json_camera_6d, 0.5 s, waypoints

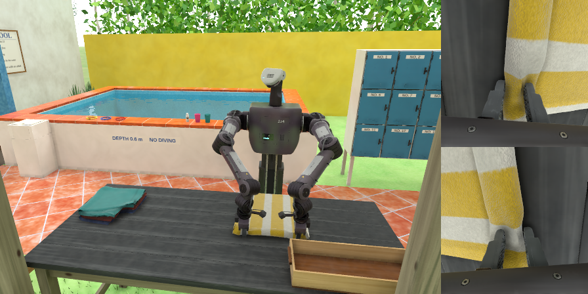R 118 414 1452, 5 80 59, -14 59 -79, 24. L 372 424 1420, 5 80 60, 14 -60 79, 25. Base. Camera 898, -1 -94 -34
{"right": {"position": [0.118, 0.414, 1.452], "rotation": [0.988, 0.043, -0.148, -0.144, 0.593, -0.792], "gripper": 0.024}, "left": {"position": [0.372, 0.424, 1.420], "rotation": [-0.988, -0.044, 0.148, 0.145, -0.598, 0.788], "gripper": 0.025}, "base": [0.000, 0.000, 0.000]}

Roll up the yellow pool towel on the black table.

{"right": {"position": [0.119, 0.413, 1.457], "rotation": [0.987, 0.044, -0.155, -0.151, 0.595, -0.790], "gripper": 0.012}, "left": {"position": [0.373, 0.423, 1.425], "rotation": [-0.988, -0.048, 0.147, 0.146, -0.594, 0.791], "gripper": 0.013}, "base": [0.000, 0.000, 0.000]}
